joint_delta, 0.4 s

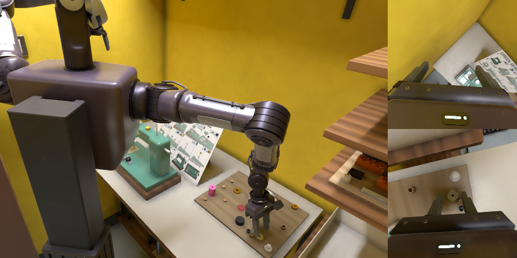R joints 74 115 -126 103 -49 -18 -146, 76 -596 53, -22 -20 -96, -67 75 0, 42. L joints 147 27 -129 79 -74 34 136, 601 213 554, 39 -1 -92, -1 -100 0, 110. Torso joints 807. Base. Camera -601 -372 822, 87 7 -48, 11 -99 6

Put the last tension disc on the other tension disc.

R431434489471575525539500 B500500500
